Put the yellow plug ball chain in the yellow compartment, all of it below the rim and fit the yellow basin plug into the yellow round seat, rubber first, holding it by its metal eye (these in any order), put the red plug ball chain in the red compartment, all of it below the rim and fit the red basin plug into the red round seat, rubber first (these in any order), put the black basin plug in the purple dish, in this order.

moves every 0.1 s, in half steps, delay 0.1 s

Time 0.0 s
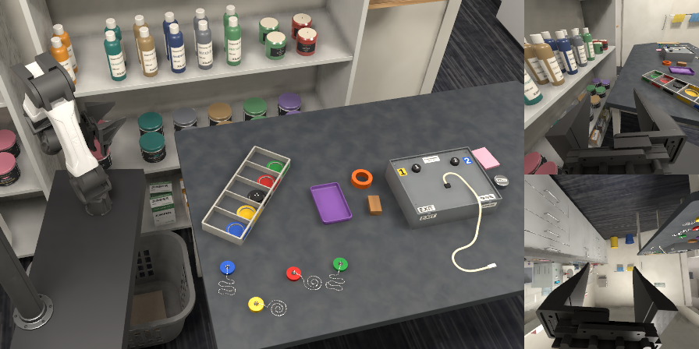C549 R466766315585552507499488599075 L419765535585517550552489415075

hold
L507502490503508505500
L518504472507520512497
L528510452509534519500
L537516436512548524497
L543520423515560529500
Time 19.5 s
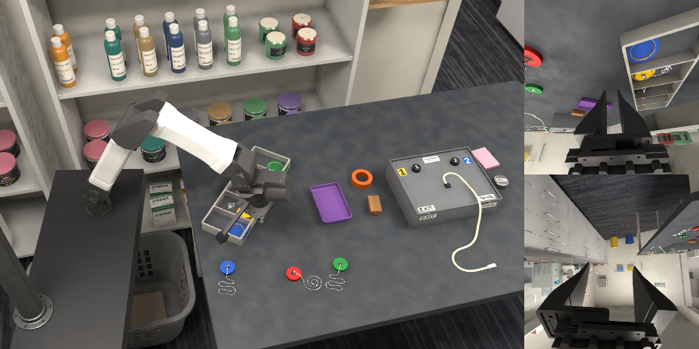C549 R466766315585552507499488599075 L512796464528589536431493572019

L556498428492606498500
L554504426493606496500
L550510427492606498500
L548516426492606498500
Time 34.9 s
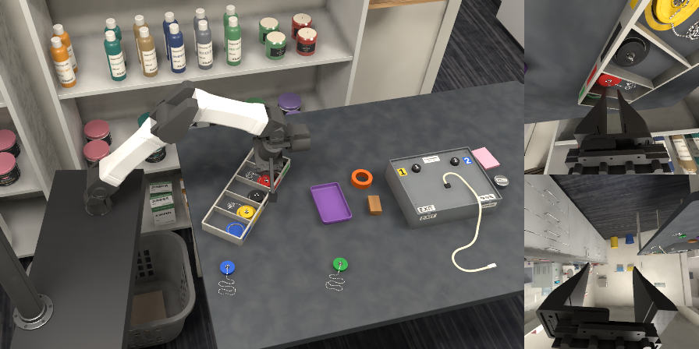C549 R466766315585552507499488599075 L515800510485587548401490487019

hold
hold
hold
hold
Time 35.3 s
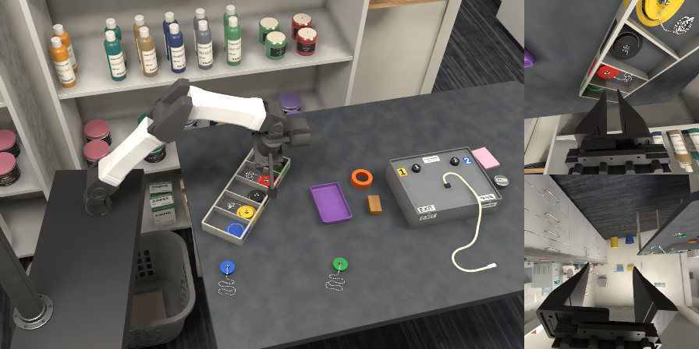C549 R466766315585552507499488599075 L514796509484586548401490486019

L516494502504510493500
L528496504510524488500
L531498494515538485500
L528498481517550484500
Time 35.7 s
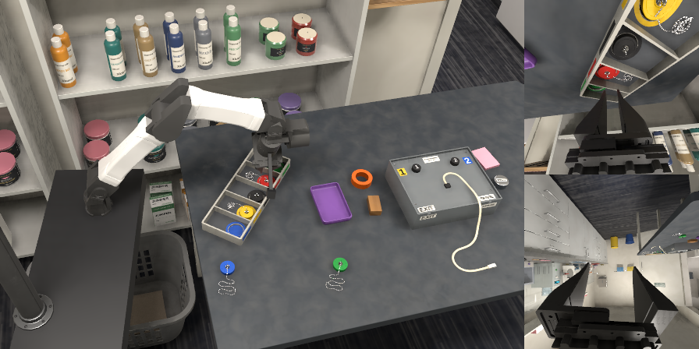C549 R466766315585552507499488599075 L514796508489586550401492492019

L510500463518560486500
L495502453519564491500
L483504450518560495500
L483504456516554496500
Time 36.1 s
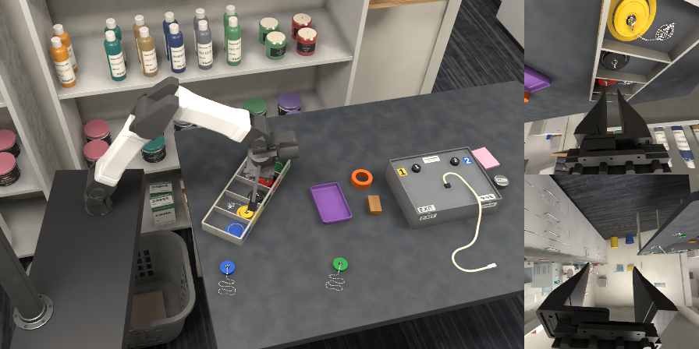C549 R466766315585552507499488599075 L510798501505583556402492520019

L489502466514540496500
L494500477510530494500
L501500490
hold
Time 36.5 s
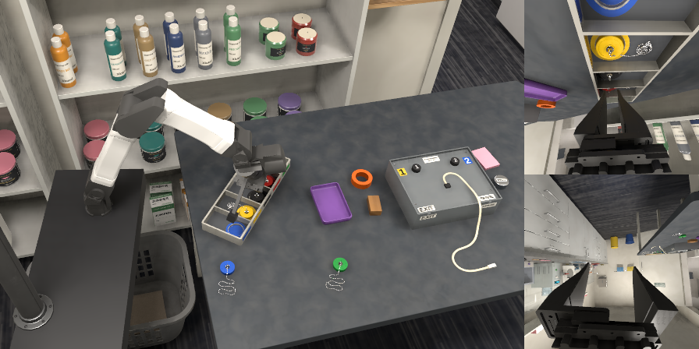C549 R466766315585552507499488599075 L506799495514581557407491536019

L510494503
hold
hold
hold
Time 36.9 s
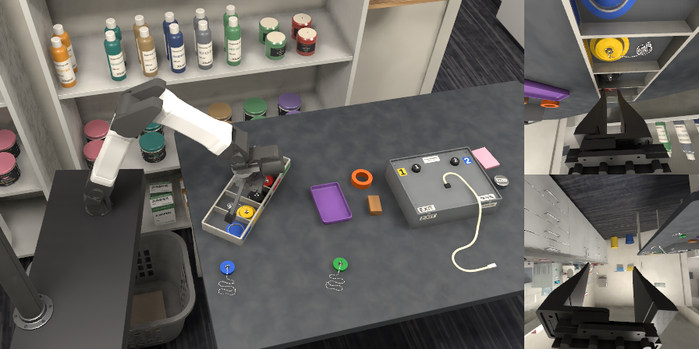C549 R466766315585552507499488599075 L507799495516580557408492538019

hold
L508504508
L513514512501502496500
L514526516
L513538520501502498500
L510540517
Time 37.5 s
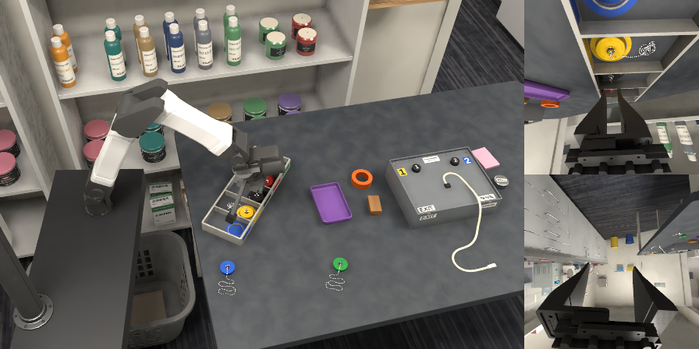C549 R466766315585552507499488599075 L508802497516580558408492537019

L509538511500502500500
L507530504
L506522502
hold
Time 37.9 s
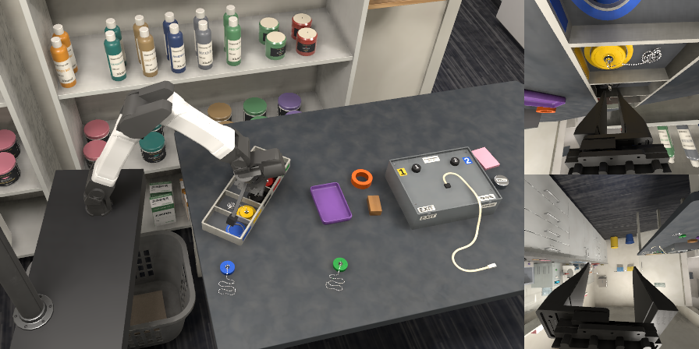C549 R466766315585552507499488599075 L508806498516580558408491538019

L504508499498500499500
hold
hold
hold
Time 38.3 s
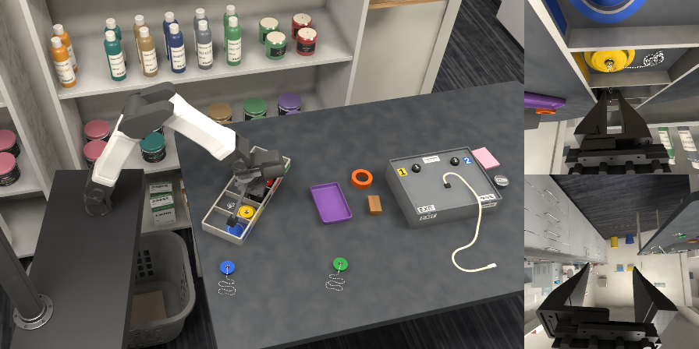C549 R466766315585552507499488599075 L509807498516580558408492538019

hold
hold
L501502498500500500481
hold
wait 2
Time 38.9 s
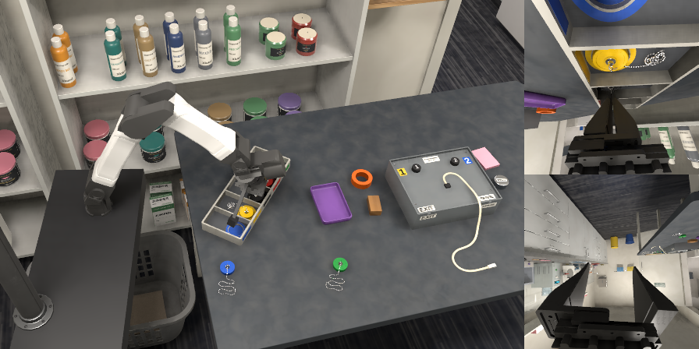C549 R466766315585552507499488599075 L509807498517580558408492538000

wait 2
L492492500499500504500
L484482500500500508500
L484466500500502508500
L486452498500504508500
